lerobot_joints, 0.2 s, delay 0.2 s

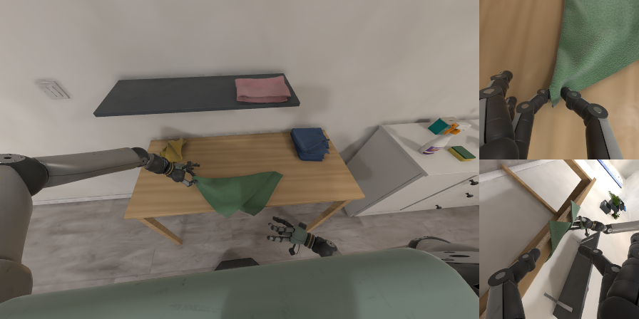R joints 14 50 -103 73 60 37 12, 337 -192 -7, 59 80 -9, -53 47 70, 59, tips 0 -39 145, 23 102 129, 0 38 146, -23 102 129. L joints 78 40 -120 77 -25 20 134, 582 181 40, 10 -53 -84, -99 -5 -9, 0, tips 0 10 146, 23 -78 145, 0 -8 148, -23 -78 145. Torso joints 825. Base. Head -6 52. Camera 129 -8 765, 61 -6 -79, -10 -99 0
{"right_j1.pos": 13.7, "right_j2.pos": 49.8, "right_j3.pos": -102.6, "right_j4.pos": 73.0, "right_j5.pos": 60.0, "right_j6.pos": 37.3, "right_j7.pos": 12.1, "right_grip.pos": 47, "right_thumb_x.pos": 0.0, "right_thumb_y.pos": -39.1, "right_thumb_z.pos": 144.8, "right_index_x.pos": 23.0, "right_index_y.pos": 102.4, "right_index_z.pos": 129.0, "right_middle_x.pos": 0.0, "right_middle_y.pos": 37.7, "right_middle_z.pos": 146.4, "right_ring_x.pos": -23.0, "right_ring_y.pos": 102.4, "right_ring_z.pos": 129.2, "left_j1.pos": 77.7, "left_j2.pos": 40.4, "left_j3.pos": -120.3, "left_j4.pos": 76.7, "left_j5.pos": -24.8, "left_j6.pos": 19.6, "left_j7.pos": 134.1, "left_grip.pos": 0, "left_thumb_x.pos": 0.0, "left_thumb_y.pos": 10.2, "left_thumb_z.pos": 146.2, "left_index_x.pos": 23.0, "left_index_y.pos": -77.6, "left_index_z.pos": 144.9, "left_middle_x.pos": 0.0, "left_middle_y.pos": -7.6, "left_middle_z.pos": 148.1, "left_ring_x.pos": -23.0, "left_ring_y.pos": -78.0, "left_ring_z.pos": 145.3, "t1.pos": 825.2, "forward.pos": 0.0, "left.pos": 0.0, "turn_left.pos": 0.0, "pan.pos": -6.0, "tilt.pos": 52.0}

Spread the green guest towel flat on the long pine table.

{"right_j1.pos": 15.4, "right_j2.pos": 47.6, "right_j3.pos": -102.5, "right_j4.pos": 73.2, "right_j5.pos": 57.4, "right_j6.pos": 35.2, "right_j7.pos": 10.5, "right_grip.pos": 47, "right_thumb_x.pos": 0.0, "right_thumb_y.pos": -39.4, "right_thumb_z.pos": 144.8, "right_index_x.pos": 23.0, "right_index_y.pos": 102.1, "right_index_z.pos": 129.2, "right_middle_x.pos": 0.0, "right_middle_y.pos": 38.0, "right_middle_z.pos": 146.4, "right_ring_x.pos": -23.0, "right_ring_y.pos": 103.1, "right_ring_z.pos": 129.4, "left_j1.pos": 77.7, "left_j2.pos": 40.4, "left_j3.pos": -120.3, "left_j4.pos": 76.7, "left_j5.pos": -24.8, "left_j6.pos": 19.6, "left_j7.pos": 134.1, "left_grip.pos": 0, "left_thumb_x.pos": 0.0, "left_thumb_y.pos": -18.9, "left_thumb_z.pos": 129.5, "left_index_x.pos": 23.0, "left_index_y.pos": -77.2, "left_index_z.pos": 144.6, "left_middle_x.pos": 0.0, "left_middle_y.pos": 33.3, "left_middle_z.pos": 119.1, "left_ring_x.pos": -23.0, "left_ring_y.pos": -77.9, "left_ring_z.pos": 145.3, "t1.pos": 825.3, "forward.pos": 0.0, "left.pos": -0.1, "turn_left.pos": 0.0, "pan.pos": -5.9, "tilt.pos": 51.9}
